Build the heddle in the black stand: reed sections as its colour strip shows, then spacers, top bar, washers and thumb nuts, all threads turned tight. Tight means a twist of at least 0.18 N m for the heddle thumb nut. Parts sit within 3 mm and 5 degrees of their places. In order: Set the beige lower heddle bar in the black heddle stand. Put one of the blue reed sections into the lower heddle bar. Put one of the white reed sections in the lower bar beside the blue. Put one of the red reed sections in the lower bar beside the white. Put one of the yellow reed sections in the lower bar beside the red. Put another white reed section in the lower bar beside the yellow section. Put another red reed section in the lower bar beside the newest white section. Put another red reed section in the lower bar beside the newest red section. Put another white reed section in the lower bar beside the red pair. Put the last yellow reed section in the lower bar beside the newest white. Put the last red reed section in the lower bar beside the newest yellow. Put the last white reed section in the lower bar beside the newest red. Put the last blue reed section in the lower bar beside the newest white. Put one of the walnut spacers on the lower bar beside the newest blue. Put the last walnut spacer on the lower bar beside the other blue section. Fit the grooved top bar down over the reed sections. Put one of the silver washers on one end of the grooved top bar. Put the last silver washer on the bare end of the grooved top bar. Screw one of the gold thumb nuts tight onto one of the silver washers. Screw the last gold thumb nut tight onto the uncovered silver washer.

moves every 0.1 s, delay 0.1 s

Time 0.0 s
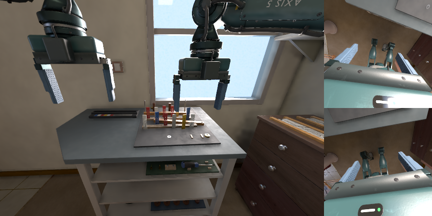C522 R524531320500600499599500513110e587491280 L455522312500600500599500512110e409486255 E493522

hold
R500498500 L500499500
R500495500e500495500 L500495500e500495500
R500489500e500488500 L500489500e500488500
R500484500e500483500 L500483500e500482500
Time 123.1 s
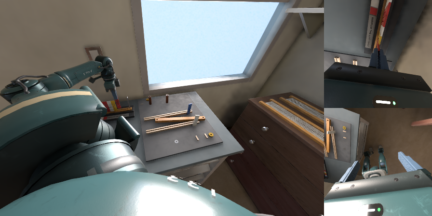C542 R590524264500600500568500427110e594483189 L429606386500600500479500598003e400550316 E547542

hold
L500500500
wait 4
L500501500
L499502500
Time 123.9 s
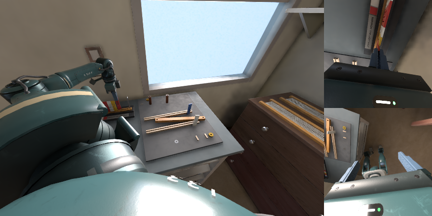C542 R590524264500600500568500427110e594483189 L429606386500600500479500598003e400550316 E547542

L498504500
L498505500
L499505500
L500505500
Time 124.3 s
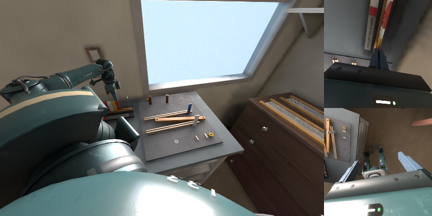C542 R590524264500600500568500427110e594483189 L428608386500600500479500598003e400550316 E547542

L500505500
L499506500
L499506499
L499505499
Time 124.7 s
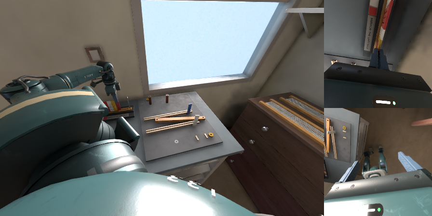C542 R590524264500600500568500427110e594483189 L428611386500600500479500598003e400550316 E547542

L500503500
L500502500
hold
hold
L500501500500501500513
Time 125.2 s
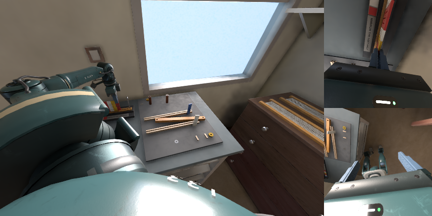C542 R590524264500600500568500427110e594483190 L428611386500600500479500598003e400550316 E547542

hold
L500501500500500500500
hold
hold
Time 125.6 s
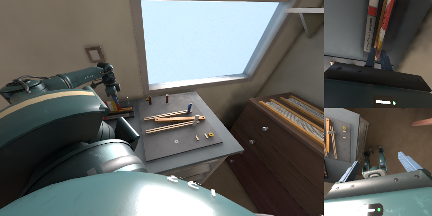C542 R590524264500600500568500427110e594483190 L428612386500600500480500598016e400550316 E547542

hold
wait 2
L500493500
L501486500
L504476499
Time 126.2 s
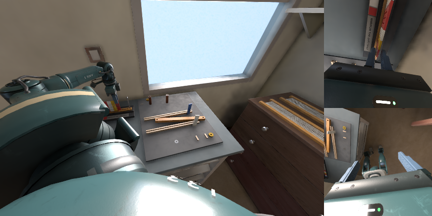C542 R590524264500600500568500427110e594483189 L428609386500600500480500598016e400549316 E547542

L510471497500501500504
L524476494e503502504
L538486492500502500500
L547494490500503500500
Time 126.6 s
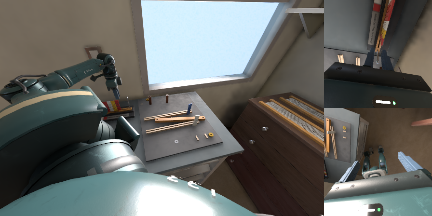C542 R590524264500600500568500427110e594483190 L437599384500600500481500598020e401549318 E547542

L552499488500503500500
L554500487500503500500
L554500487500503500500
L554500488500503499500
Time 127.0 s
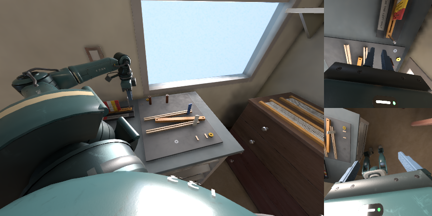C542 R590524264500600500568500427110e594483190 L460599378499600501486499599020e407545325 E547542

L553501488499503499500
L554500488499503499500
L553500488500503500500
L553500487501503500500
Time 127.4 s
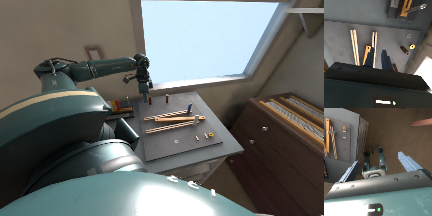C542 R590524264500600500568500427110e594483189 L483599373500600500490500600020e418541336 E547542

L552500488500503500500
L553500488500503499500e538487521
L553500488500503499500e543486520
L553499488
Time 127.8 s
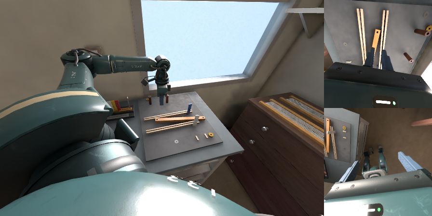C542 R590524264500600500568500427110e594483189 L506599367500600500495500600020e434535345 E547542

L553500488500502500500
L553500488500503500500
L553500488500504499500
L554500487500503499500
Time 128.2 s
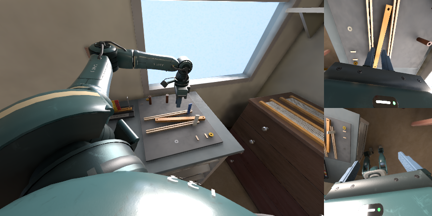C542 R590523264500600500568500427110e594483190 L529599362500600500499500600020e455532350 E547542

L552501488500503499500
L547505489500503500500e547499499
L539508491500503500500e539501497
L525511494e526502497
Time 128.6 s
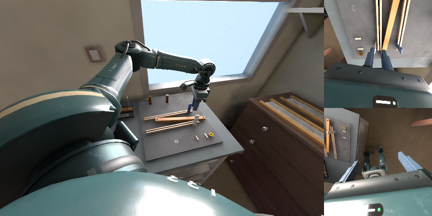C542 R590524264500600500568500427110e594483190 L549601357499600499503501600020e475532350 E547542

L512512498501500499500e511505499
L503508500e502504500
hold
hold
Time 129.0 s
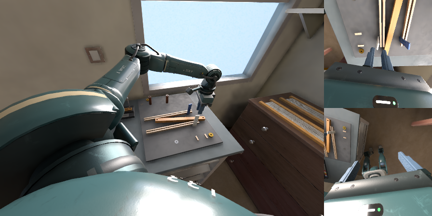C542 R590524264500600500568500427110e594483189 L552605356500600500503500600020e478534350 E547542

hold
hold
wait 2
L500505500
L499512500
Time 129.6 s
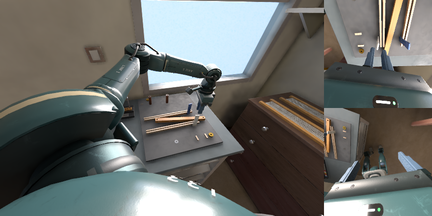C542 R590524264500600500568500427110e594483190 L552605356500600500503500600020e478534350 E547542

L499520500
L500524500
L500521500
L500516499
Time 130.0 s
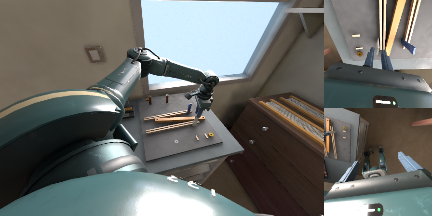C542 R590524264500600500568500427110e594483189 L552614356500600500503500600020e479538350 E547542

L500508500
L500503500
hold
L500500500500500500480
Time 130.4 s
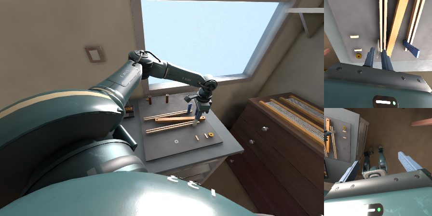C542 R590524264500600500568500427110e594483190 L552616356500600500503500600020e480539350 E547542

hold
hold
hold
hold
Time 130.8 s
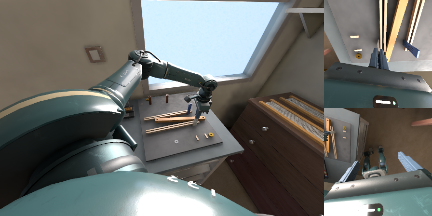C542 R590524264500600500568500427110e594483190 L551616356500600500503500600003e480539350 E547542

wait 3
L500494500
L499486500
L494476501
L486470503500499500500
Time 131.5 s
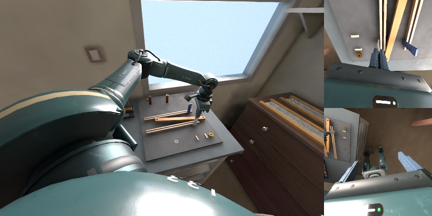C542 R590524264500600500568500427110e594483189 L551612356500600500503500600003e478537350 E547542

L473472507500498500500
L460478511499498500500
L452484513499497500500e455493500
L450487513500497501500
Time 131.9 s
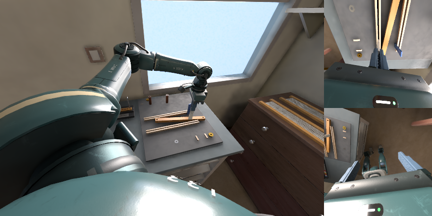C542 R590524264499600500568500427110e594483190 L538601360501600500500500600003e461533351 E547542

L449487513500497501500
L449488513500497501500
L449487513499497500500
L449487513499497500500
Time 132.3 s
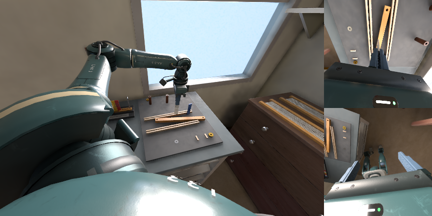C542 R590524264499600500568500427110e594483189 L516596365500600500496500600003e441533347 E547542

L449487513500497501500
L449487513500497501500
L449487513500497500500
L450488513500497500500
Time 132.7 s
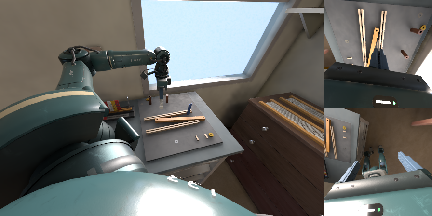C542 R590524264499600500568500427110e594483189 L494590371500600500491500600003e423538339 E547542

L450488513500497501500
L450488513500497501500
L450487513500497501500
L449487513500497501500e482512482
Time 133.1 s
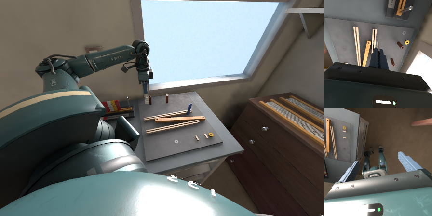C542 R590524264499600500568500427110e594483189 L473585377501600500487500599003e412542331 E547542

L449488513500497500500e485513484
L449489514500497500500e488511487
L450493513500497501500e491509489
L451498513500496501500
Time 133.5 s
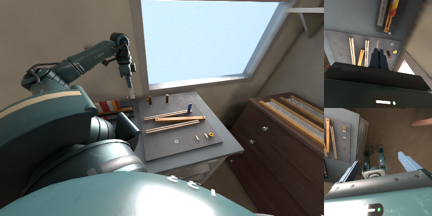C542 R590523264500600500568500427110e594483190 L451579383501600500483500598003e407547325 E547542

L459509511
L470521508
L483535504
L493545502
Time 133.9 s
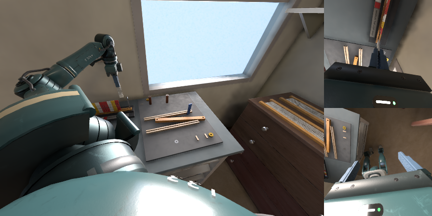C542 R590524264500600500568500427110e594483189 L435585387500600500480500598003e403549321 E547542

L499545500e496504494
L500538500e498506496
L500527500
L500517500
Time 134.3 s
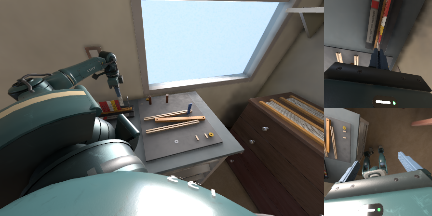C542 R590524264500600500568500427110e594483189 L434603387500600500480500598003e402551319 E547542

L500508500
L500503500
hold
hold
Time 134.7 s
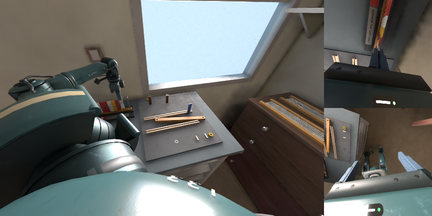C542 R590524264500600500568500427110e594483190 L434606387500600500480500598003e402551319 E547542

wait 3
L500501500
L499503499
L498505499
L499506500
L499506500
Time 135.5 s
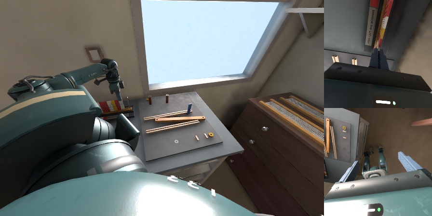C542 R590524264500600500568500427110e594483190 L434608387500600500480500598003e402551319 E547542

L499505500
L499505499
L499506500
L499506500
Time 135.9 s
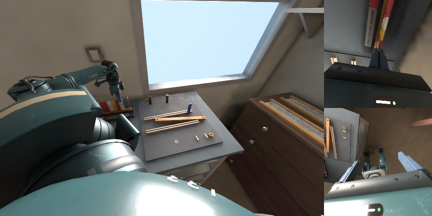C542 R590524264500600500568500427110e594483190 L433610387500600500480500598003e402551318 E547542

L500504500
hold
hold
L500500500500500500513
hold
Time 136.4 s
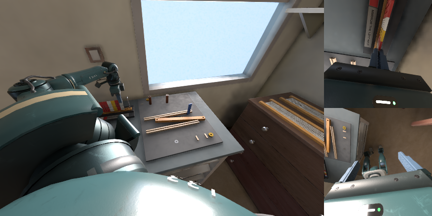C542 R590524264500600500568500427110e594483190 L433611387500600500480500598003e402551319 E547542

hold
hold
hold
hold
L500494500
